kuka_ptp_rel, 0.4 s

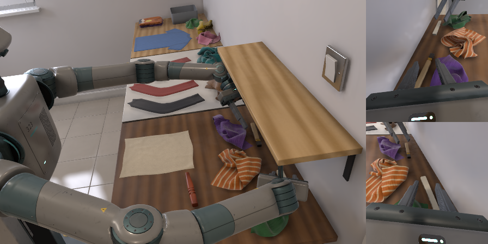R joints 81 31 -90 51 -42 48 -67, 872 -157 817, 36 74 -56, 90 -44 0, 51. L joints 76 31 -76 50 -54 56 -67, 857 156 818, 31 -77 -56, -93 -37 0, 51. Torso joints 559. Base. Camera 564 -809 1528, 2 83 -56, 99 -10 -11

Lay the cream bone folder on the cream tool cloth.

R: PTP_REL {A1 0.97, A2 -3.23, A3 -2.19, A4 -5.04, A5 -1.89, A6 2.60, A7 1.26}
L: PTP_REL {A1 1.55, A2 -3.09, A3 -2.14, A4 -5.08, A5 -1.93, A6 2.63, A7 0.47}
